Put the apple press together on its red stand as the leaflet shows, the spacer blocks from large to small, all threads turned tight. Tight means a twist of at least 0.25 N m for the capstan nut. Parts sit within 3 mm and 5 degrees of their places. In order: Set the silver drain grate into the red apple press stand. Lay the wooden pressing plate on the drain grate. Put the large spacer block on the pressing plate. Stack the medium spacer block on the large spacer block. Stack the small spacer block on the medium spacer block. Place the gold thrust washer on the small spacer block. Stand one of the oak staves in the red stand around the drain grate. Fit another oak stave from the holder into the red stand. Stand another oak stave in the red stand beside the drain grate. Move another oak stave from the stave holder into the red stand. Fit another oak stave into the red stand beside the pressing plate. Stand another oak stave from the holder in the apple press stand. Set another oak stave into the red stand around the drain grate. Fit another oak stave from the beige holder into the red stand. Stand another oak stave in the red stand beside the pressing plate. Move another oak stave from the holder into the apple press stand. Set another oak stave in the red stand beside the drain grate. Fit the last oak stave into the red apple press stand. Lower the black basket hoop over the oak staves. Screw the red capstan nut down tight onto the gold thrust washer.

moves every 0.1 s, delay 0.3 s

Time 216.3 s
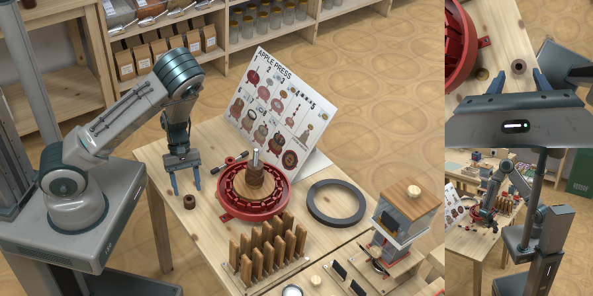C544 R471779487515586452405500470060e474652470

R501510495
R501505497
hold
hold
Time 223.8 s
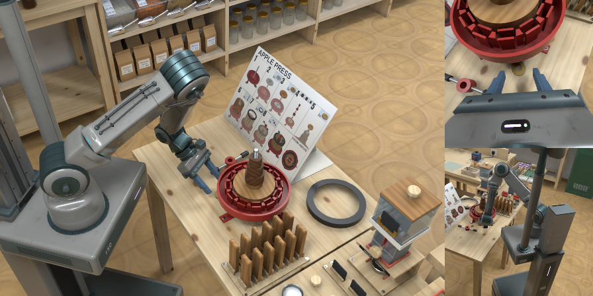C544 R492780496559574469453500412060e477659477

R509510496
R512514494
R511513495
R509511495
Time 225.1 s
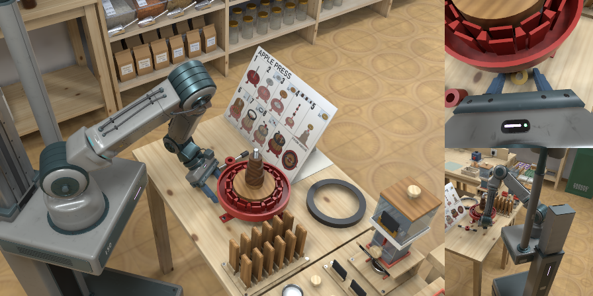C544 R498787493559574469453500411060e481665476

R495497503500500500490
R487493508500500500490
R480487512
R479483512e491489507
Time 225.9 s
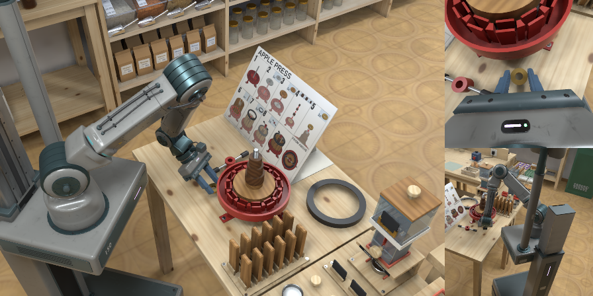C544 R492783497559574469454500411037e478661479

R513443494500506500500
R521444490500507500500
R527446487500508500500
R531449485500508500500
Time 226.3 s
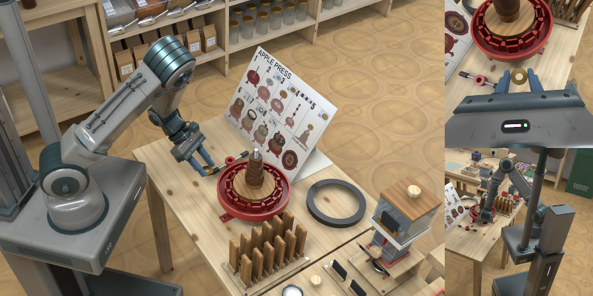C544 R488763500558574467450500413037e467645473

R534451484500507500500e478481475
R536453483500507500500
R537456481500507500500
R539459481499506499500
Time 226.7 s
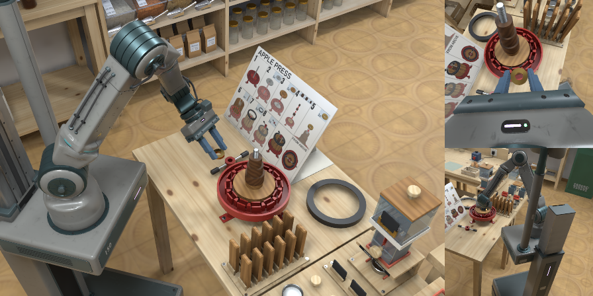C544 R501738494553575460440500420037e452629458

R536470483499504499500
R530487485
R521503489500501500500
R511513495
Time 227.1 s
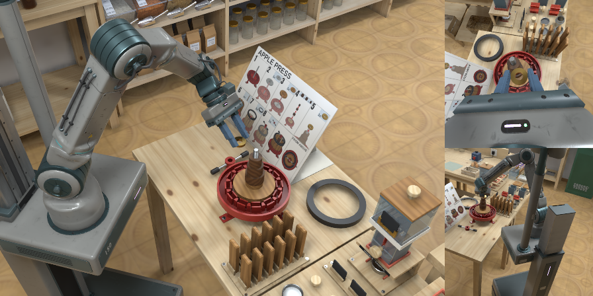C544 R514722488550575456434500425037e448626453

R504514499
R500508500
hold
hold
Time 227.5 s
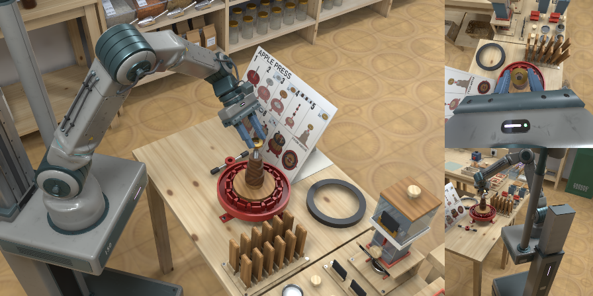C544 R524721483549575455432500427037e451628451

hold
R500503500
R500506501
R500508501
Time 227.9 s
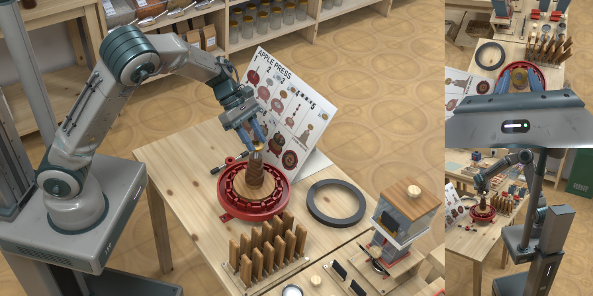C544 R524723483549574455432500427037e452628452

R500508500
R500509499
R500510499
R500511500
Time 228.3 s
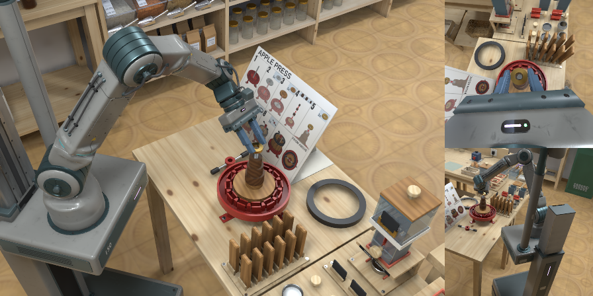C544 R524726483549574455432500426037e454630452

R499511500
R499510500
R500508500
hold
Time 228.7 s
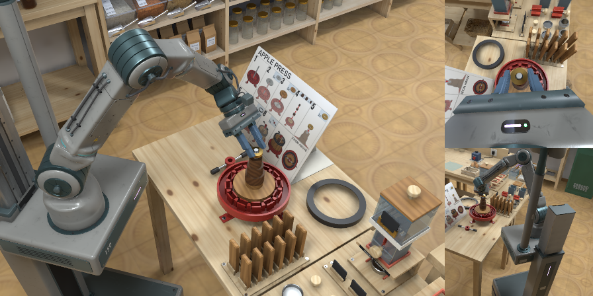C544 R524731483549574455432500427037e457631453

R500501500
Re502501497
hold
hold
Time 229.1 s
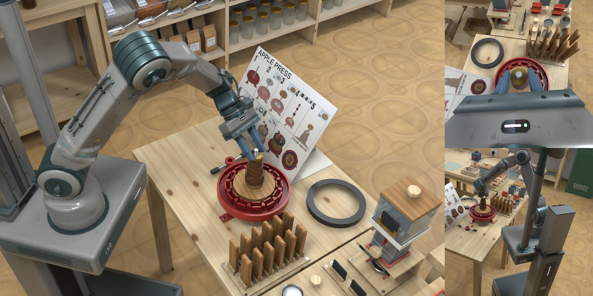C544 R524733483549574455432500426037e458632453

R500500500500500500513
hold
hold
hold
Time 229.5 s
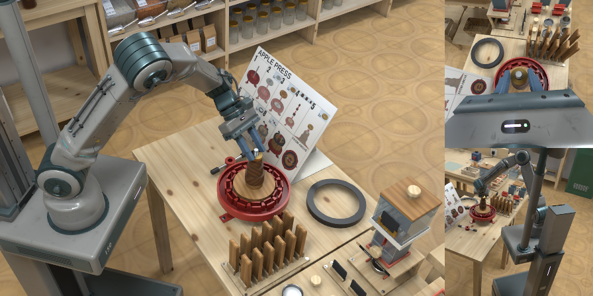C544 R524733483549574455432500426038e458633453

R499499500
R495492504
R492486507
R496486502
R506492492501501501500
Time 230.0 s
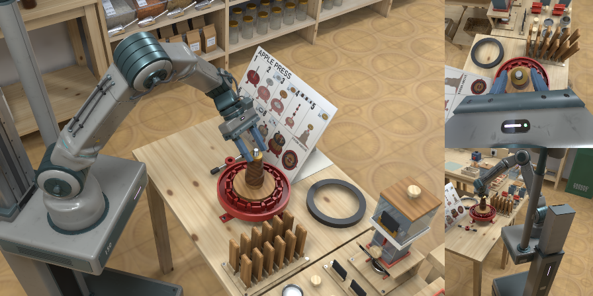C544 R524732483549574455432500426050e458633453

R521501477506503506500
R531509466512506512500
R536516458519509517500
R536520455523511520500e526528445
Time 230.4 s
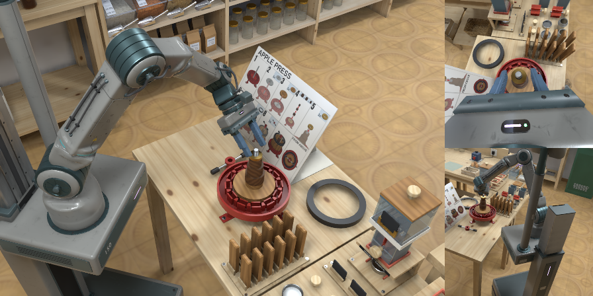C544 R526728481546577456431500428050e456631450

R532522453526511521500
R527525453527511519500
R517528459521509514500
R508530468514506509500
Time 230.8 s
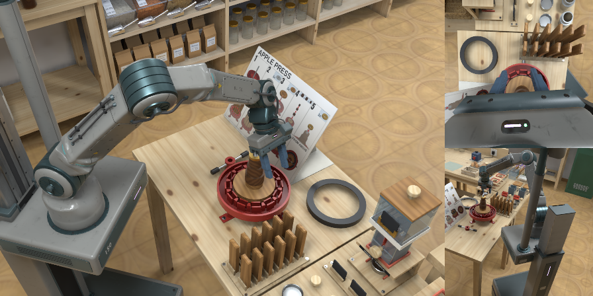C544 R540736463516596478421499439050e466641429

R502527482507502504500
R499521491
R498512498
R499504500
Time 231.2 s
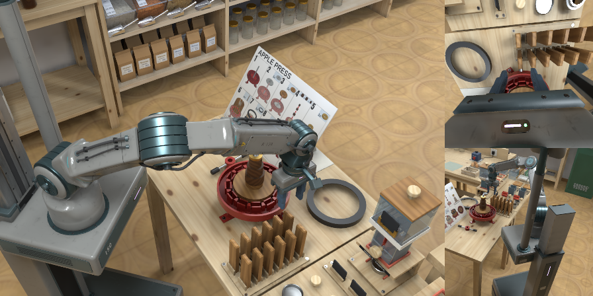C544 R545746450500600499415500447050e471653415

hold
hold
R500500500500500500474
hold
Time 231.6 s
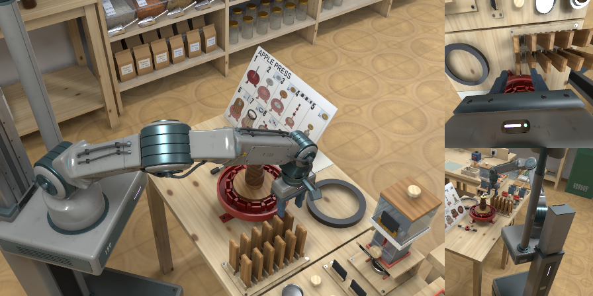C544 R545751449500600500416500446050e473656413

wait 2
R500501500
R501507501
R501514501
R500518500
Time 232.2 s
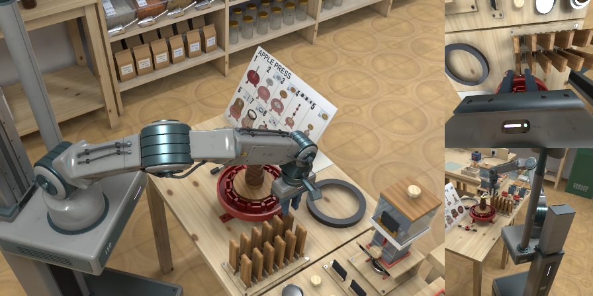C544 R545751449500600500416500446024e473656413

R500518499
R500515500
R500511501
R500506500
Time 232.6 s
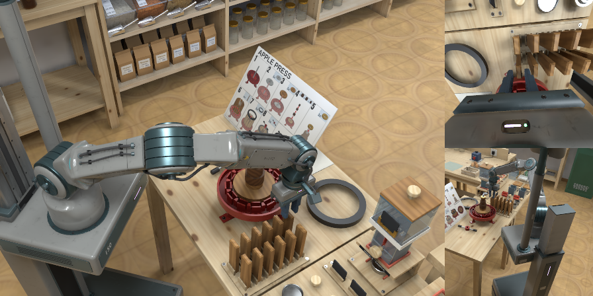C544 R545757449500600500416500446024e475659413

hold
hold
hold
R500500500500500500476
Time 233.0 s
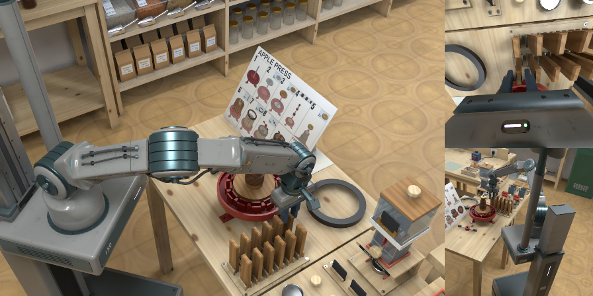C544 R545761449500600500416500446024e476660413

hold
hold
hold
R500498500
R499488500
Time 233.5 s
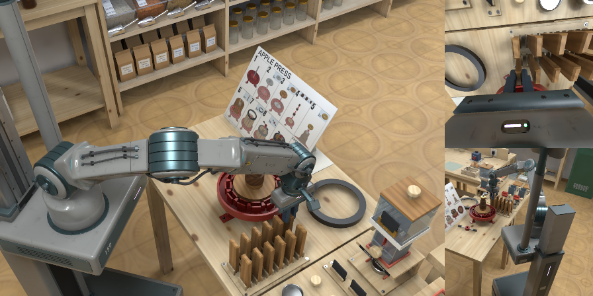C544 R545761449500600500416500446011e476660413

R500475500e493490498
R499459501e489484499
R499448502500498500500
R499441505500493500500
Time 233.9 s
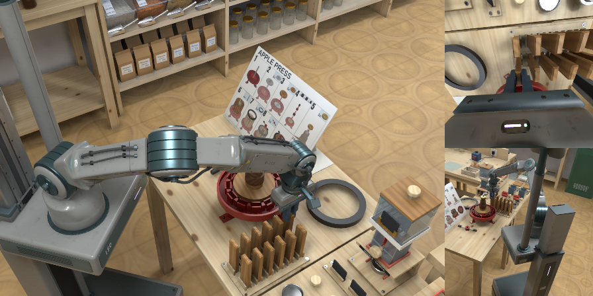C544 R545756449500600500416500446011e474658413

R499440510500487500500
R498444519500481501500
R497450529500476501500
R496462542500474500500
